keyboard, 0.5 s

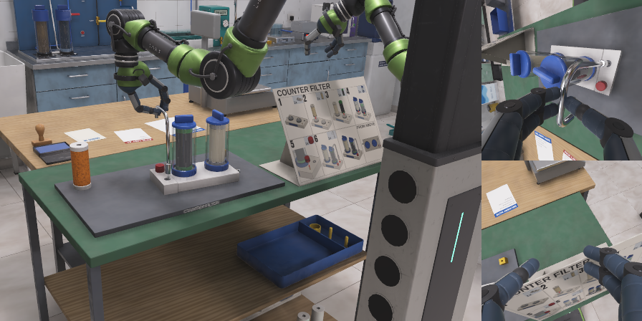R 256 238 1559, -19 82 54, 95 0 33, 55, tips 0 -37 145, 12 35 146, -12 35 146. L -204 367 1288, 55 79 28, -68 61 -39, 4, tips 0 11 145, 12 -9 146, -12 -10 145. Base. Camera 605, 2 37 93, 100 -4 0

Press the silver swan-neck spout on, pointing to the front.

L> a2 x4
